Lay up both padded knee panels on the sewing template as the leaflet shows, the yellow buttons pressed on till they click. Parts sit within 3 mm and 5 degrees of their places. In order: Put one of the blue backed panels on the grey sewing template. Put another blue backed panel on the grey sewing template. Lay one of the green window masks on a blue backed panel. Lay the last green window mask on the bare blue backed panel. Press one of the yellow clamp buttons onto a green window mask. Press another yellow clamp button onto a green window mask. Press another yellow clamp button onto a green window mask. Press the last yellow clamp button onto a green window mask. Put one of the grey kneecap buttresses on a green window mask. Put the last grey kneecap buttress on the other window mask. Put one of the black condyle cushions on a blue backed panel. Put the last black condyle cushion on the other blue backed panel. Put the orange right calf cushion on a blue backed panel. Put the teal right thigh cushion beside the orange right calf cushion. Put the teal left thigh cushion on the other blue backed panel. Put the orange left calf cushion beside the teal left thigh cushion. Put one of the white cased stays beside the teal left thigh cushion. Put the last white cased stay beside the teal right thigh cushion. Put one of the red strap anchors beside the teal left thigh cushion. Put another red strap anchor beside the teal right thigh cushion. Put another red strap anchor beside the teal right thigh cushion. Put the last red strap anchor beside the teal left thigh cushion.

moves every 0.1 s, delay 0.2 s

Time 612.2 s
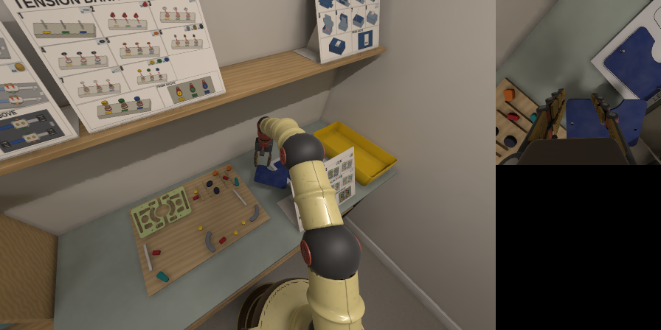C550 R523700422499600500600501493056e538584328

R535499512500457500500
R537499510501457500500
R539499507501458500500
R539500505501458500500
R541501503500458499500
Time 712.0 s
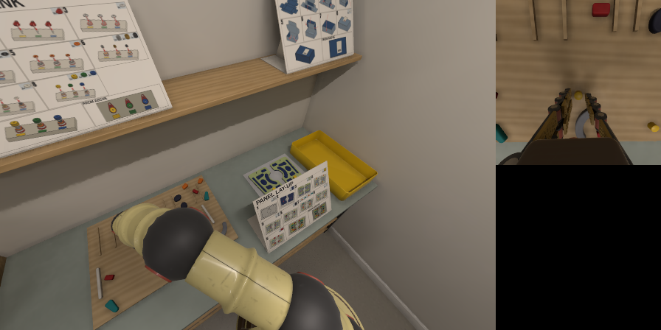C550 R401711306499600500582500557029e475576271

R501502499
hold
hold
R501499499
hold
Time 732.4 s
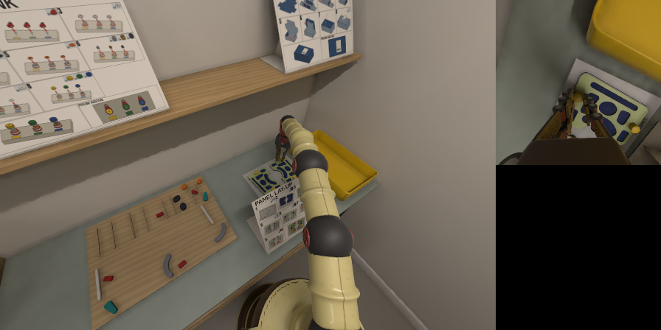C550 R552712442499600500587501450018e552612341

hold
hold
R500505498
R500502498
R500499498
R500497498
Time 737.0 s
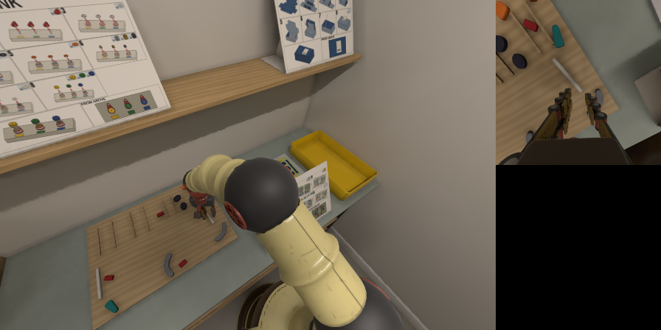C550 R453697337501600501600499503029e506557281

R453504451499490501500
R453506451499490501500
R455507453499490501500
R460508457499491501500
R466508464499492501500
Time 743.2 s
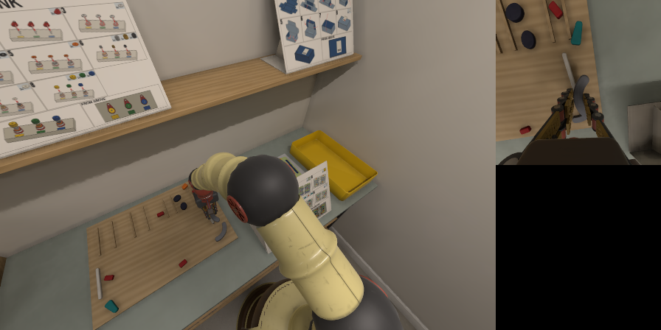C550 R460699345499600499591502542021e508558285

R551499545501495500500
R552500545501494499500
R552501544501494499500
R553502543501494499500
R554503542501494499500
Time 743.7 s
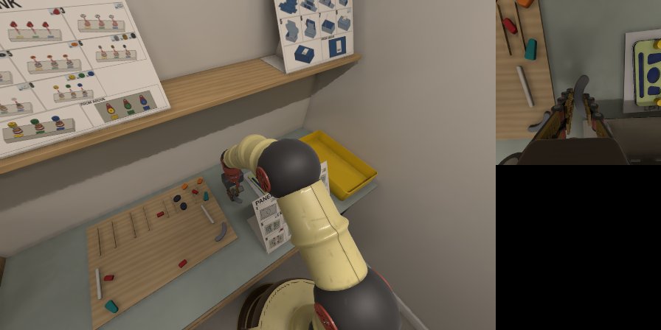C550 R486699369498600499586502551021e520561297

R554504541501494499500
R554505541502494500500
R553507538502494500500
R549509534501495499500
R541510528501497499500
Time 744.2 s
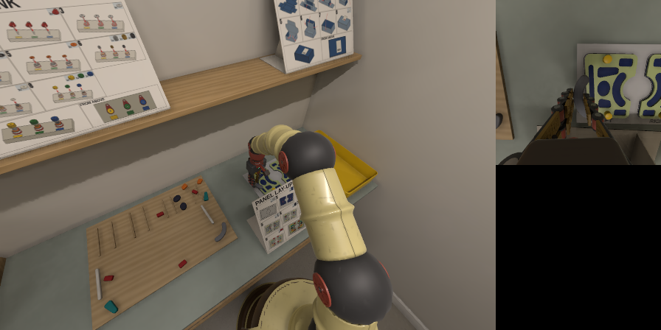C550 R513702391498600500580502560021e532567310

R533511521501498499500
R524512514
R514511508
R506507503
R502502500
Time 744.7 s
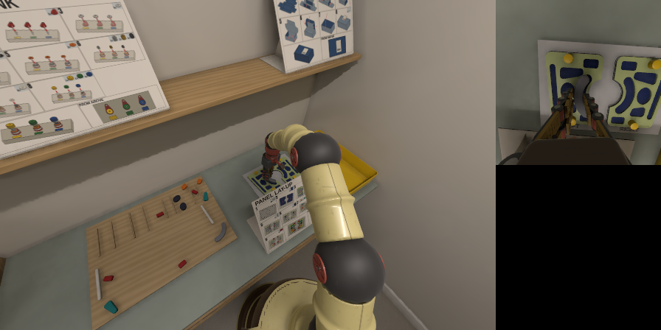C550 R530709403498600500577501563021e541576319

hold
hold
R501498499500501500500
hold
hold
hold
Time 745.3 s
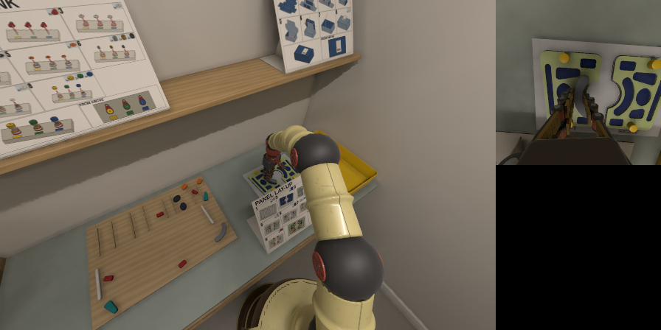C550 R531710404499600500578501563021e541578321

R501501498500501500500
R502504498500503500500
R502506498
R501505499
R501503498
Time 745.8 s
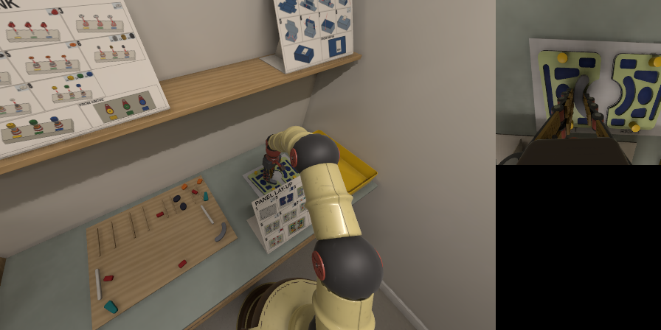C550 R532712404499600500579501561021e542578321

R501502498
R501502498
hold
hold
hold
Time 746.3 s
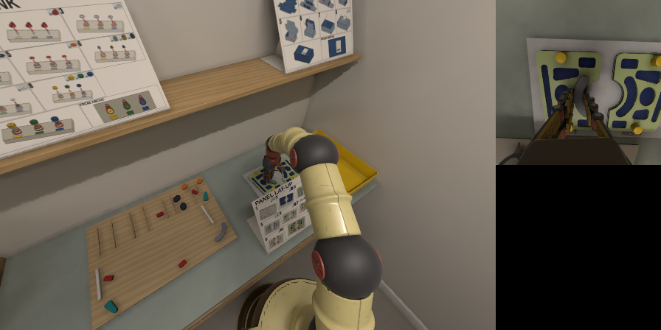C550 R532713404499600501579500561021e542579322

hold
R501499498499500499500
R501497498498499498500
hold
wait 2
R501499498
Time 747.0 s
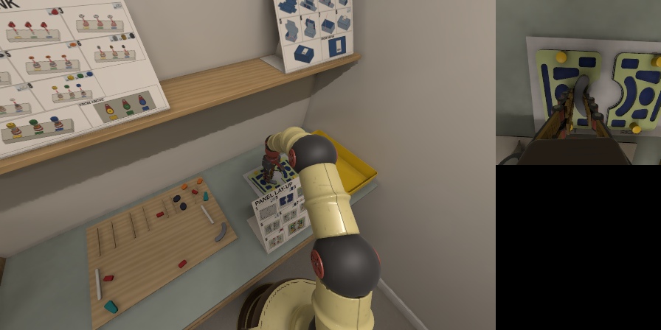C550 R532713404501600499579500561021e541580322

R501500498
R501501498
hold
hold
hold
hold
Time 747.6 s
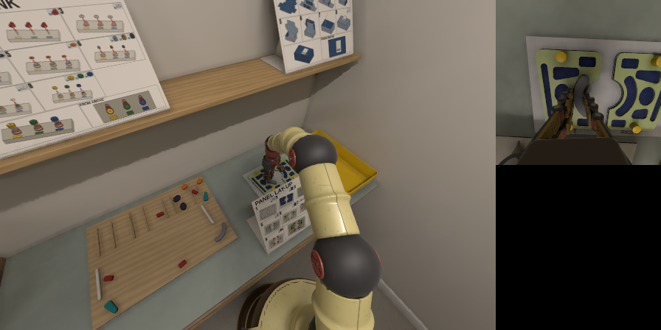C550 R532713404501600500579500561021e541580322

hold
R501500498499500500511
hold
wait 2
R500499499500500500500
hold
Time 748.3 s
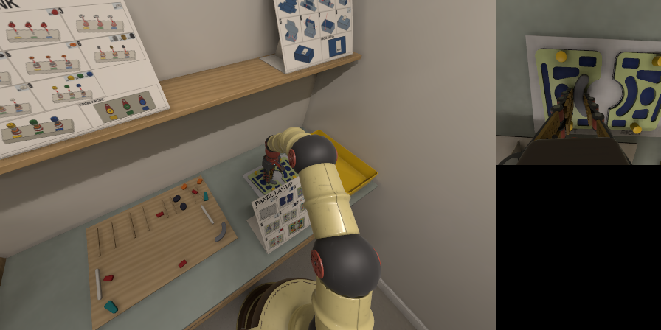C550 R532714403501600499579500561025e541580322

R500496499
R501493499
R501489499
R501484498
R495480496
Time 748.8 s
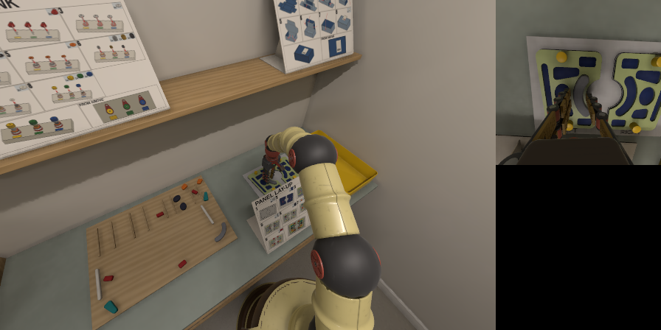C550 R532712404501600499579500562032e541579321

R486476494
R473476489500503500500
R461478483500507500500
R452482476500512500500
R448485470500516500500
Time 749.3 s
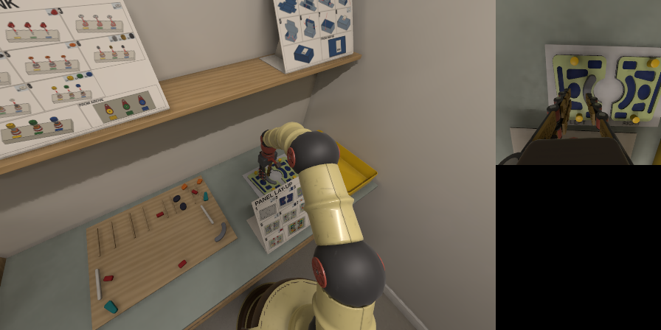C550 R521702399501600499582500558032e536572315

R448488465500518500500
R450491461500520501500
R454494457500522501500
R458496453500523501500
R462498450500522501500
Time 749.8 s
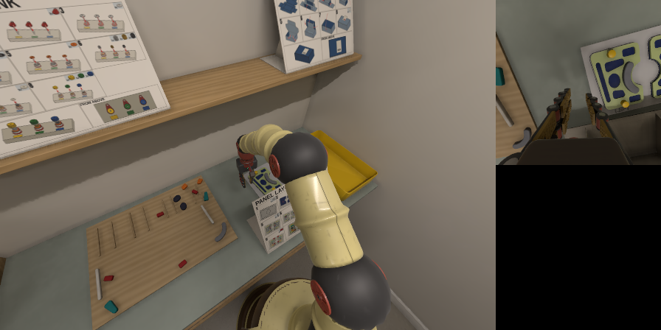C550 R495697381501600500596499527032e525563304

R466500446500522501500
R470502443500522501500
R475504441499522501500
R480507442499520501500
R485509446499517501500
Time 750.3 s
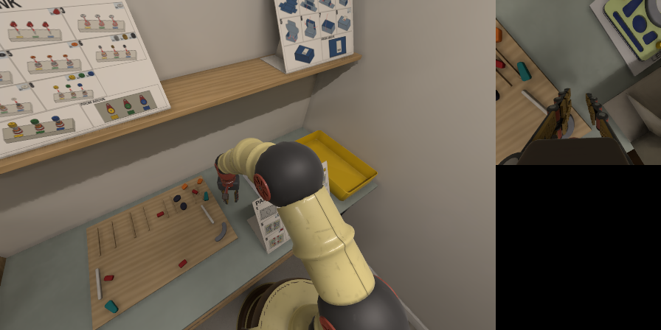C550 R478698354500600501599500488032e518556289

R490512453500512501500
R494514462500508501500
R497514474499505500500
R499512485499502500500
R500508493
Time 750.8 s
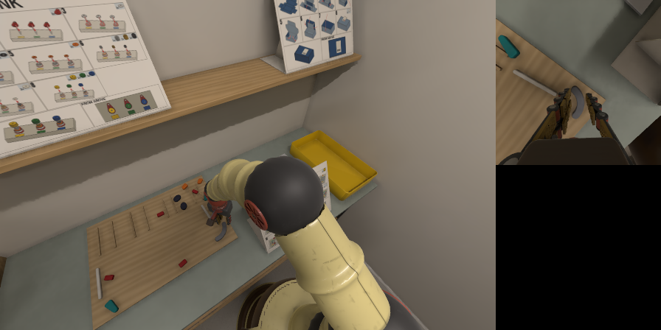C550 R473704333500600501595500468032e515554282

hold
hold
hold
hold
hold
